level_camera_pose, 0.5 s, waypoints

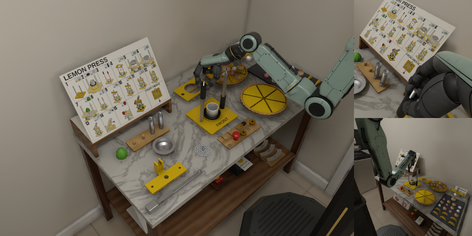R 107 878 1068, -21 96 -17, -90 -12 43, 15, tips 20 39 148, 31 74 149, 8 74 150, -13 51 67. Base. Camera 1116, -1 71 70, 100 1 0
R527719517479596483410488543015t500500500i500500500m500500500r500500500 B500500500

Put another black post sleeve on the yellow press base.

R527742517479596483411488543000t501516495i499493498m500492497r500499501
